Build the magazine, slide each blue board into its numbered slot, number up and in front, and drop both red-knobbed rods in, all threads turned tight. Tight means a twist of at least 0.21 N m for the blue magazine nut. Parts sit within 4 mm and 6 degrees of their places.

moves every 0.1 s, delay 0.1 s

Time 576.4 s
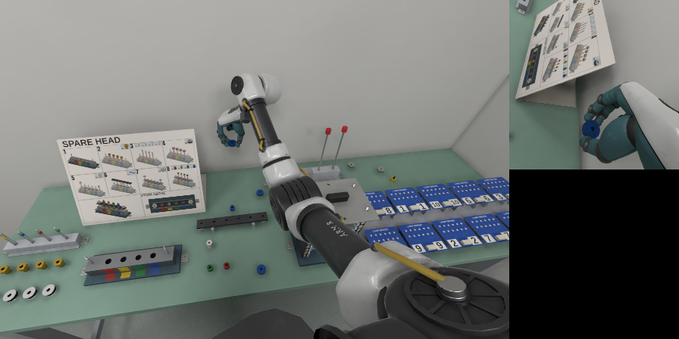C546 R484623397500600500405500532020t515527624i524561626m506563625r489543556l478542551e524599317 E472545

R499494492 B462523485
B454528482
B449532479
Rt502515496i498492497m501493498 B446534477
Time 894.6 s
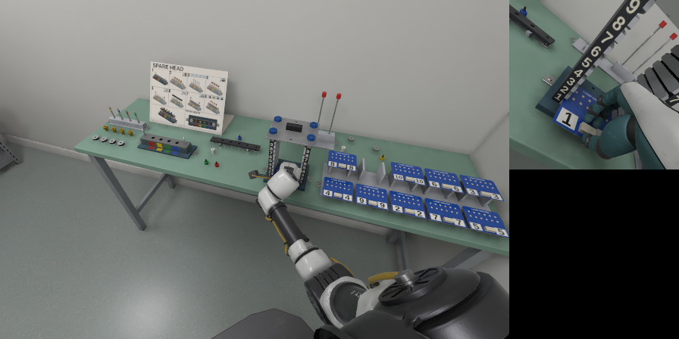C545 R532669399509595531528468590017t514530625i524562626m506562625r490543556l478542551e544630285 E472545

R504495513518500494500t501499500r500499505l500499504
R503495513517500495500r500499503l500499503
R502496512512499497500r500501505l501500506
R502497510t500501500r500499505
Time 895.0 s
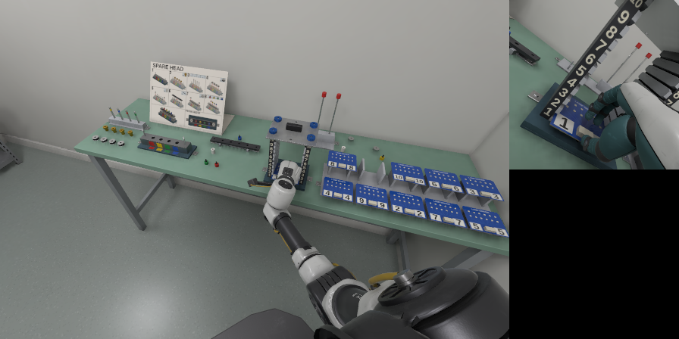C546 R534667405515585550524447582021t515528625i524565626m506565625r490541561l478540556e545630285 E472545

R502497506502500499500r500499505
R501498501
Rl500500501
hold
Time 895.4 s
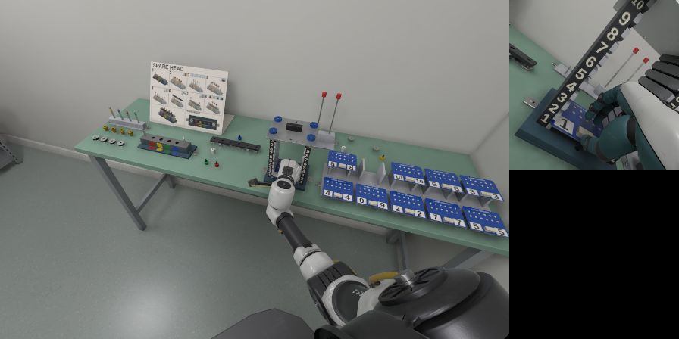C545 R534667407516584552524446581021t515529625i524565626m506565625r490540566l479539559e545630286 E472545

hold
R500498500
R500498501
R501498502
R501498502l499500501
R501498502
hold
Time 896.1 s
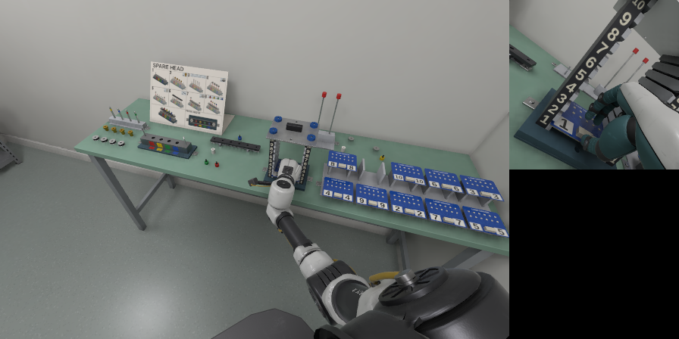C545 R534667407516584552524446580021t515529625i524565626m506565625r490540566l479539559e545629287 E472545

R501499501
hold
R500498499
Rl501500500
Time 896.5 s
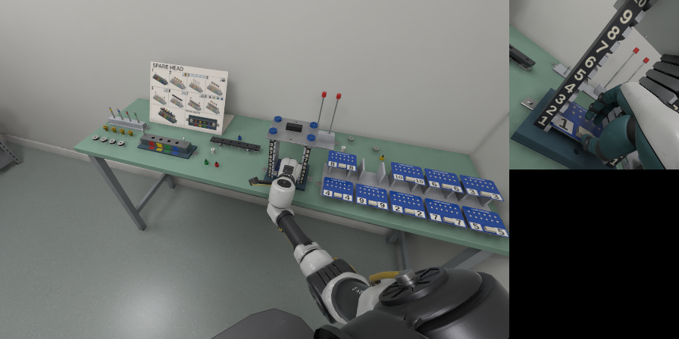C545 R535667408516584552524446581021t515529624i524565626m506565625r490540566l478539560e545629288 E472545

hold
R499498496t500496500i500503499m500504500
R497498492
R495498483500500501500
R492497474499500501500
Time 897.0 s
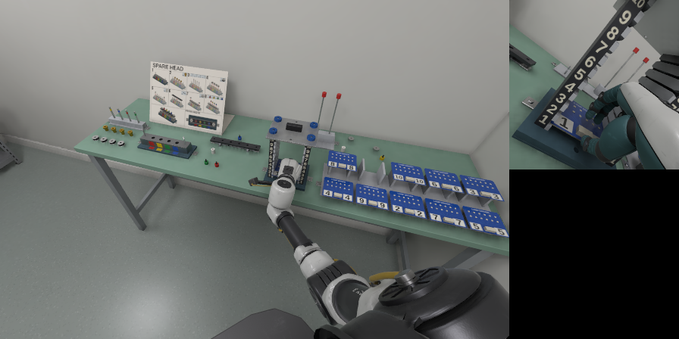C546 R534667406516584552524446581027t515526624i524567625m507568625r490540566l479539560e545630285 E472545

R490497467498500501500
R489496467
R493497471498500500500
R498497477497499500500
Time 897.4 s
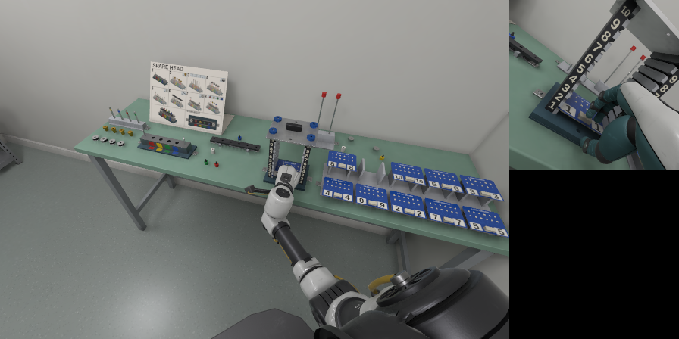C545 R530666394515585550525448582028t515525624i524568625m507569625r490540566l479539560e546634274 E472545

R508497481496498501500
R517497483494497501500
R522497486495497501500
R517497490496498500500
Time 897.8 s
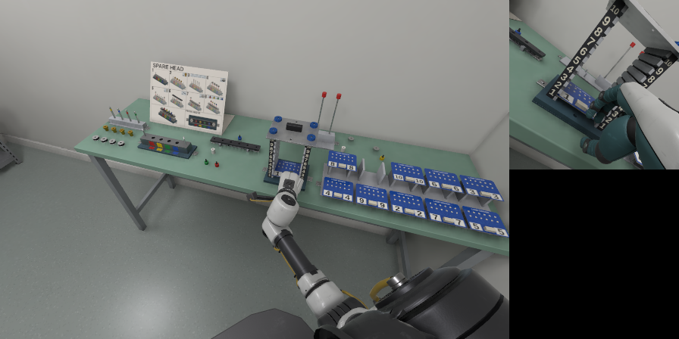C545 R535666387513589545523454586028t515525624i524568625m507569625r490540566l479539560e553634269 E472545

R510497494498499500500
hold
hold
R499499499
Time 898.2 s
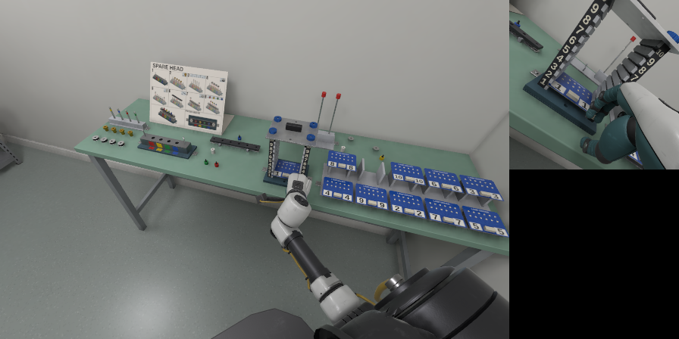C545 R538665385511590543522456587028t515525624i524568625m507569625r490540566l479539560e556634268 E472545

hold
B500500499
B498502490
B494505473
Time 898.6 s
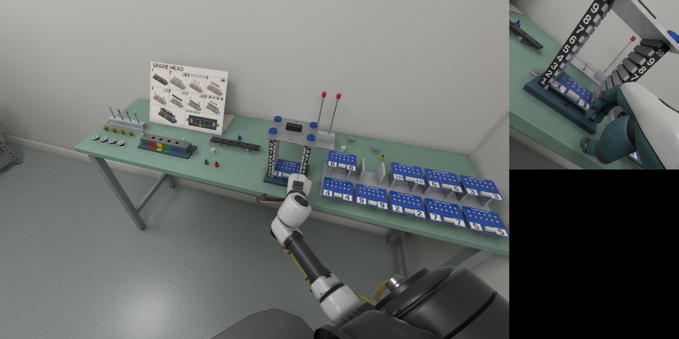C545 R538666384512590543522456587028t515525624i524568625m507569625r490540566l479539560e556634267 E472545

B490509455
B488511443
B487512439
B487511442
